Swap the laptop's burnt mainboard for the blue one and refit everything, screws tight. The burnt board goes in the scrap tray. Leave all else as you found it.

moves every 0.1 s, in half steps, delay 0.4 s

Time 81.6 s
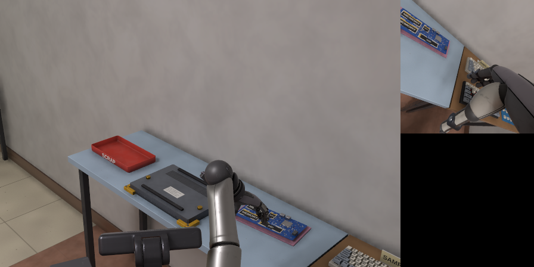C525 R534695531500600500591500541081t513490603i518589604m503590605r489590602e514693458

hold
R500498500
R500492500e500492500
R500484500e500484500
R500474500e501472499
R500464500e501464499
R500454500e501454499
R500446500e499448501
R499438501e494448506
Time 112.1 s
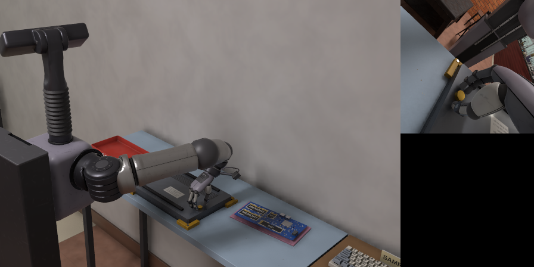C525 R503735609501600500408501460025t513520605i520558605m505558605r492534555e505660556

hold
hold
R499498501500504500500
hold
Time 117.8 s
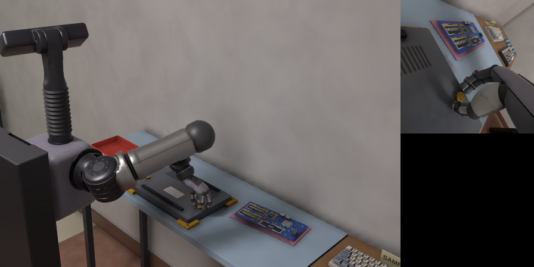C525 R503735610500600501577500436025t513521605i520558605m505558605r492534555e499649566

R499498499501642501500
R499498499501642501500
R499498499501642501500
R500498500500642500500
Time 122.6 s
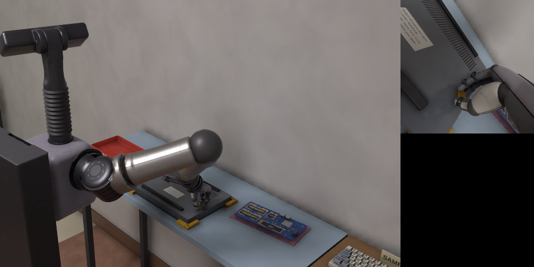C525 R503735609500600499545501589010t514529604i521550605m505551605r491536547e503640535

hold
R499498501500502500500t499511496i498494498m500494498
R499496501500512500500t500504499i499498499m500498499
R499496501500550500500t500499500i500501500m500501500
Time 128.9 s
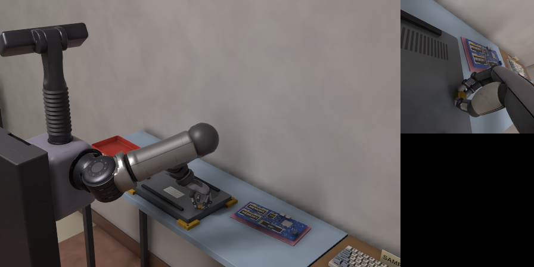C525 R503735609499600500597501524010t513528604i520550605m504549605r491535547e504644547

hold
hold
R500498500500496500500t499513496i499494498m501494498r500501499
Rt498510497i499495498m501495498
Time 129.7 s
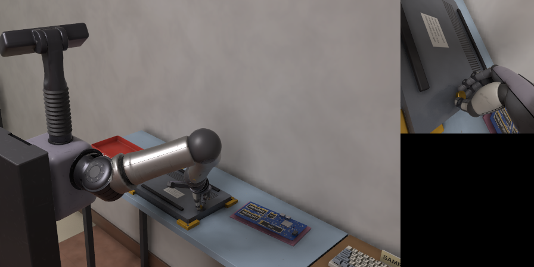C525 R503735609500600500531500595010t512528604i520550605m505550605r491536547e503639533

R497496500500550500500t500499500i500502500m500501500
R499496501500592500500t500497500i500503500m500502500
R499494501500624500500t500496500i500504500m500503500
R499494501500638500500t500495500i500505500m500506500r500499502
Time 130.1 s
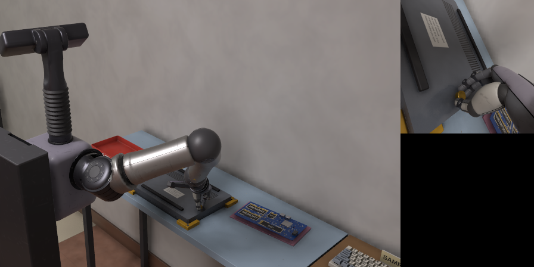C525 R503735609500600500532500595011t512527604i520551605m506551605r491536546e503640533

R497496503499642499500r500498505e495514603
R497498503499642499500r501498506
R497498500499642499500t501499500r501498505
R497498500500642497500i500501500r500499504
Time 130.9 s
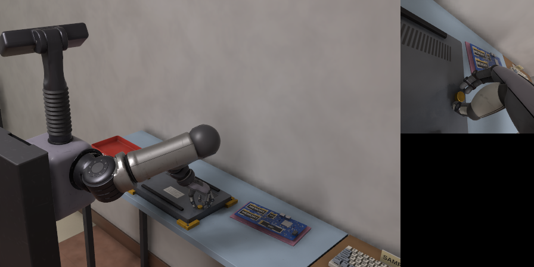C525 R503734609499600500600501492025t512521604i520557605m505559606r492534553e502646557

R497500500500642500500
R499500499500642500500
R497500500500642500500
R499498499500642500500
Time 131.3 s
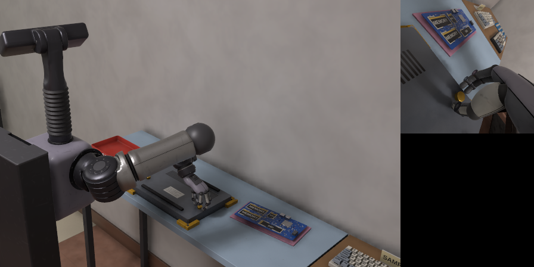C525 R503734610500600500563500422025t513521604i520558605m505559606r492534555e499652567

R499498499499642501500
R500498500499640501500
R500498500499640501500
R500498500500642500500
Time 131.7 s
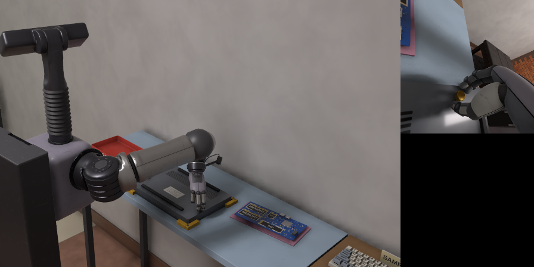C525 R503735610500600501486501401025t513521604i520558605m505559606r492534555e500658568

R500500497500642500500
R497500497500642500500
R497500497500642500500
R496500499499636501500
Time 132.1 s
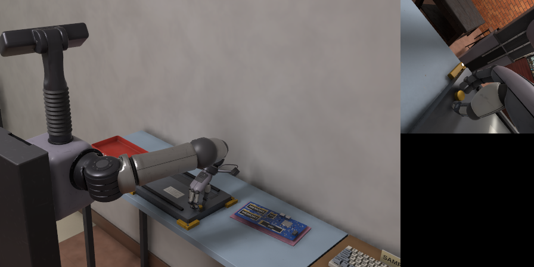C525 R503735610500600500418500442025t513521604i520558605m505559606r492534555e504661559

R497498500500598503500
hold
hold
R499500501500504500500
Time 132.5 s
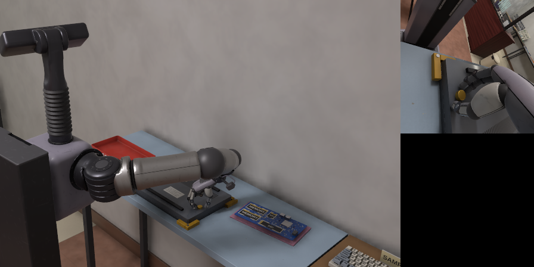C525 R503735609501600500402501520025t513521604i520558605m505559606r492534555e508659542

R497500500
hold
hold
R497498500500496497500t500504500i500495500m500494499
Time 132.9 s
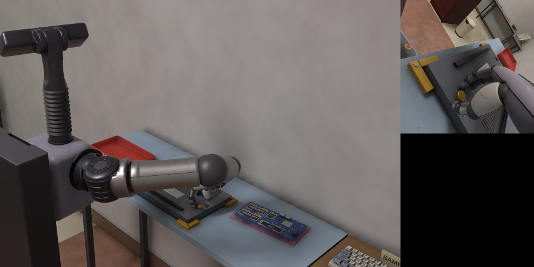C525 R503735609499600500414499551025t513521604i520558605m505559606r492534555e508659536

R497498500500494497500
R497498500500492497500t500504500i500495500m500494499
R497498500500492500500t500503500i500495500m500495500
R499498501500490500500t500503500i500495500m500496500
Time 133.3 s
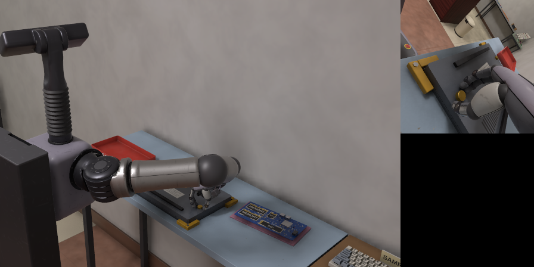C525 R503735609499600500414499551025t513521604i520558605m505559606r492534555e508659536

R499498501500484500500t500503500i500495500m500501500
R499500501499444499500t499500500i499499500m500499500
R499500501499400499500t500506498i499497498m500496498r500500499
R499500501499366499500t501511496i498494497m500492497r500500497
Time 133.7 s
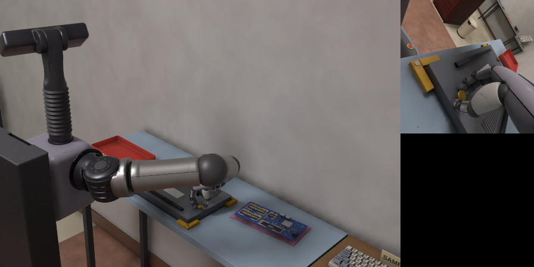C525 R503735609500600500412500547014t513525604i520552605m505552605r492534555e508659537

R497500503499352501500
R499498501499348501500t500511497i499493498
R499498501499346501500t500512497i499492498r500500498
R499498501500346500500t500514495m499493497r500500498
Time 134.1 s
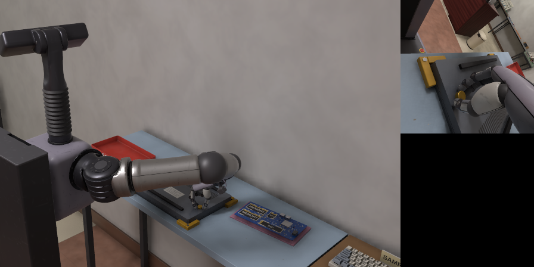C525 R503735609501600500401501513012t513527604i520550605m505551605r492534555e507660548

R496498501499346499500t500515495i498492497m499492497r500500498
R496498501499346499500r500500498
R496498501497346500500r500500498
R496498501497346500500e493466501
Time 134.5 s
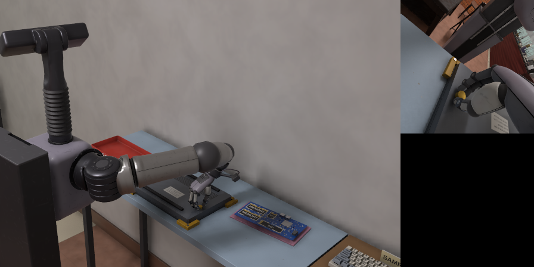C525 R503735609500600500426501433010t514528604i520550605m506550605r492534552e502661564

R496498501499346501500m500493497r500501498
R497498500500348500500
R496498499500348500500
R496498499500348500500
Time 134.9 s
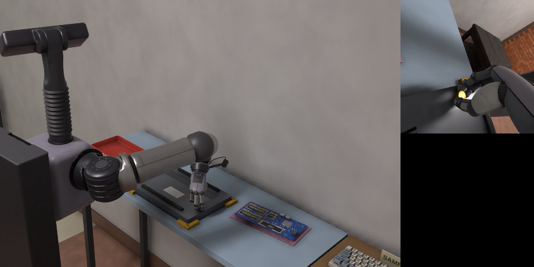C525 R503735609501600500505500400010t514528604i520550605m505550605r492534549e499656569

R496498499499346499500t500514495r500501499
R497498500499346499500
R496498499499346499500e522478394
R496498499500346500500
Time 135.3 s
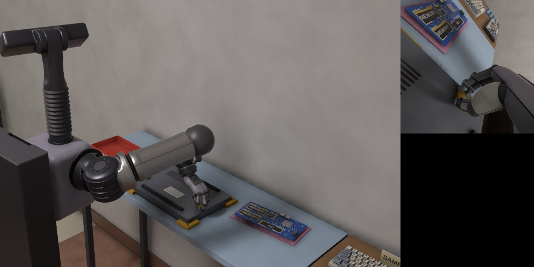C525 R503735609500600500580500440010t513528604i520550605m505550605r492535548e501649563

R497498497500346500500
R499500499500346500500
R497498500499354499500
R499496499501396499500
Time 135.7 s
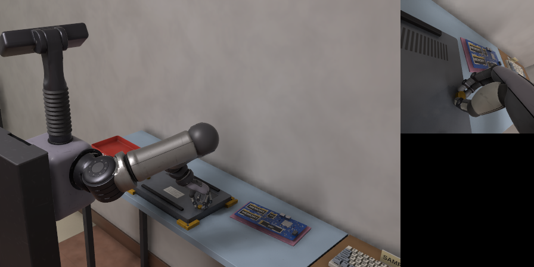C525 R503735609500600500597500524010t513528604i520550605m505550605r492536547e504644547

R500494500501442499500
hold
hold
hold
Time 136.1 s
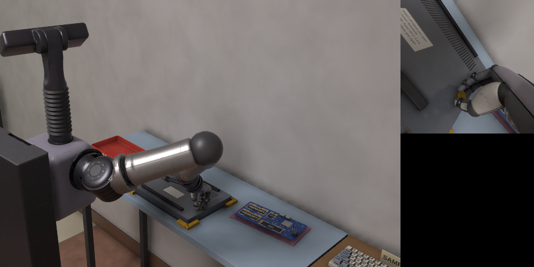C525 R503735609500600499545500589010t513528604i520550605m505551605r492536547e503640534

hold
Rt500507498i499496499m500496498
Rt500501500i500499500m500499500
Rt500499500i500502500m500502500
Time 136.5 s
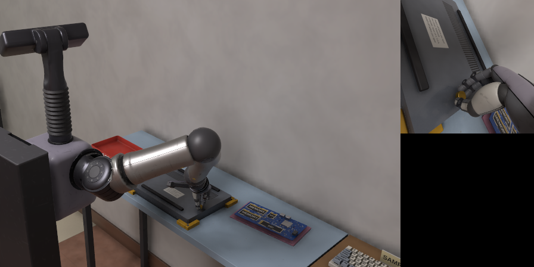C525 R503735609501600500530500595010t513528604i520550605m505551605r492536547e503639533

Rt500497500i500503500m500503500
Rt500496500i500504500m500504500
R497498500t500494500i500507500m500507500r500499502
Rr500499504e501504496
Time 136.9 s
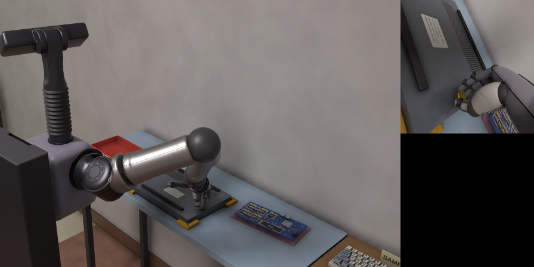C525 R503735609501600500530500595012t513527604i520551605m505551606r492536547e503639533

Rr500499504
Rm500501500r500499505
Rr500499505
hold
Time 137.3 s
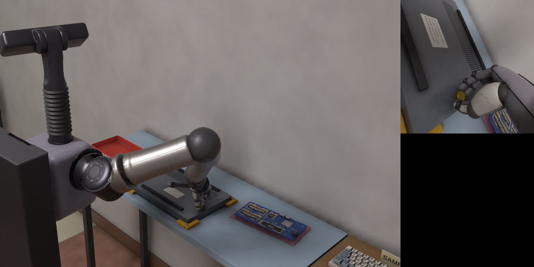C525 R503735609501600500530500595022t512522604i520556605m505557605r492535548e503639533

R499494501
R499484499500504500500r500500501
R499470499500512500500
R501466496500534500500
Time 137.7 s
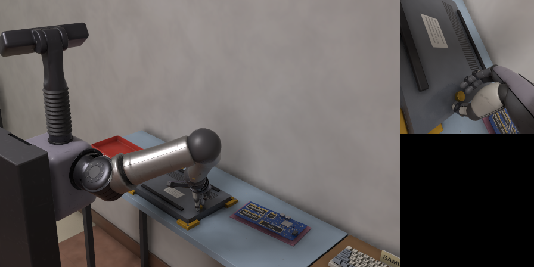C525 R503734609501600500530500595027t512520604i520559605m505559605r492534554e503639533

R506474492500566500500
R509486486500596500500
R511494483500618500500
R513496482500628500500e504510564
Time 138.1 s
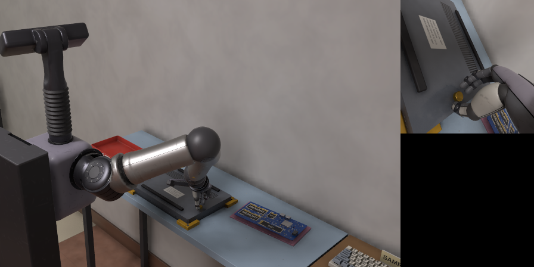C525 R503732609500600500534500594027t512520604i520559605m505559605r492534555e502636532

R511496483500632500500e498506581
R513496482499634499500e495508583
R513496482500634497500
R511498480500634497500
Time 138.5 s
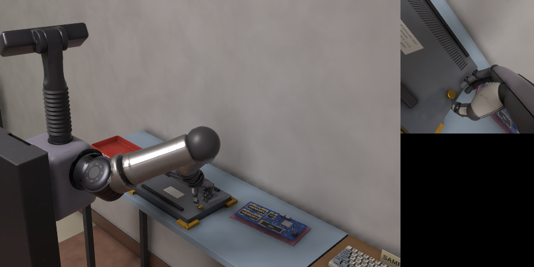C525 R505729607500600500577500563027t512520604i520559605m505559605r492534555e502638536

R511498480500634497500
R511498480500634500500
R511498480500634500500
R511498480500634500500
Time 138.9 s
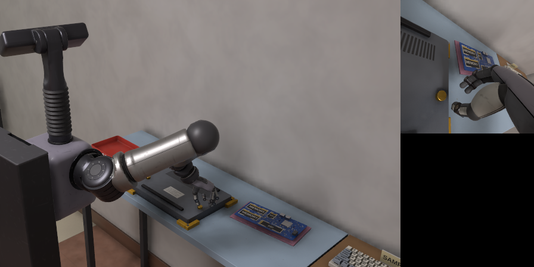C525 R507729604500600500600500492027t512520604i520559605m505559605r492534555e502640550

R510498482500634500500
R511498483500634500500
R511498480500634500500
R511500480500634500500
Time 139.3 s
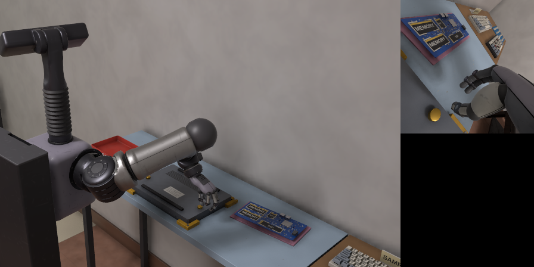C525 R510729600500600500565500424027t512520604i520559605m505559605r492534555e501644557

R511498480500634500500
R513498482500634500500
R513498482500634500500
R513498482501634499500
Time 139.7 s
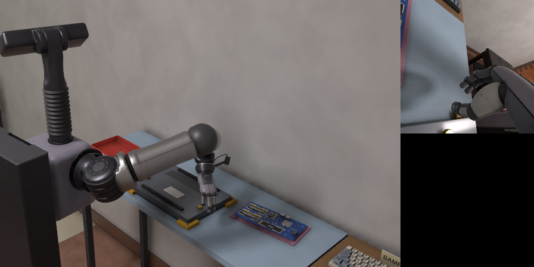C525 R512729597501600500494500400027t512520604i520559605m505559605r492534555e503649558

R511498480500632500500
R511498480500628500500
R510498482500620500500
R510498485500604500500
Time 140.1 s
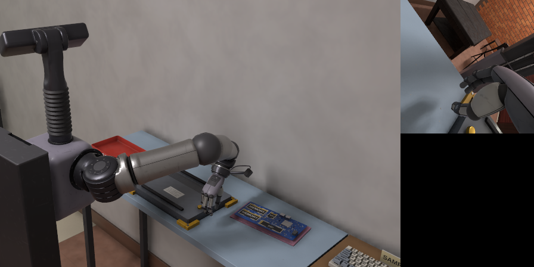C525 R514729594500600500426500433027t512520604i520559605m505559605r492534555e506653550

R506496489501584501500
R503498492501558501500
R500498497500532500500
hold
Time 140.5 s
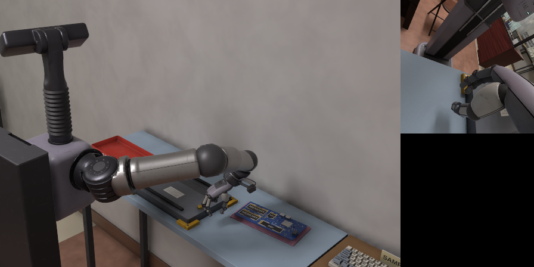C525 R517729591501600500400501499027t512520604i520559605m505559605r492534555e507654535

hold
hold
hold
B500503501
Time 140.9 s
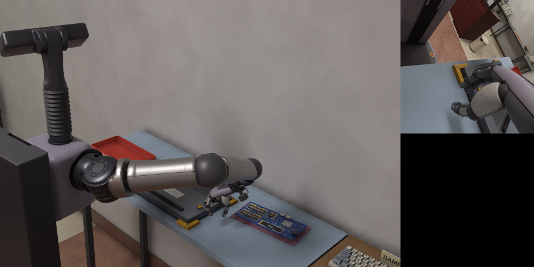C525 R517729590500600500405500531027t512520604i520559605m505559605r492534555e507654528

B501511503
B503522506
B504535510
B505546513
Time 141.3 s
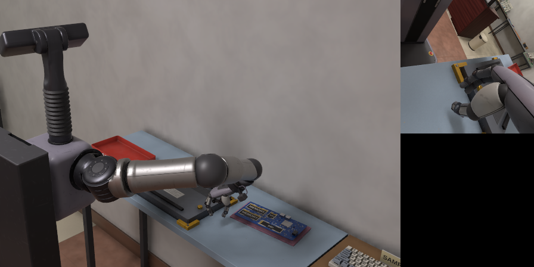C525 R517729590500600500405500532027t512520604i520559605m505559605r492534555e507654528

B506555516
B507561517
B508565519
B508567519
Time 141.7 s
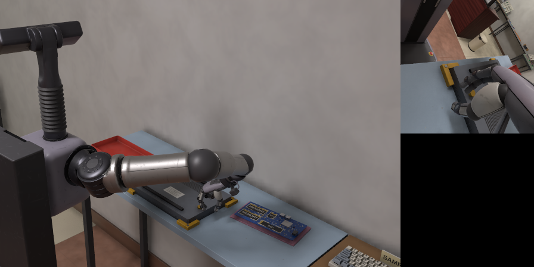C525 R507729602500600500404500529027t512520604i520559605m505559605r492534555e498654540

B507567520
B506565519
B506560517
B506552515
